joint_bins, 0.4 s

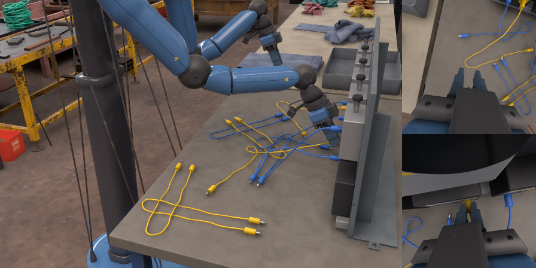R joints -26 33 57 -14 -64 29, 680 29 75, 49 0 -87, 1 -100 0, 13. L joints 42 1 124 14 -106 -31, 409 440 172, 38 3 -93, 9 -100 0, 24. Torso joints 775. Base. Camera 731 -1136 681, -35 82 -46, 93 37 -4

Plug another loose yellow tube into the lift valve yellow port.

128 128 129 128 127 128 65 128 128 128 128 128 128 66 128 128 128 128
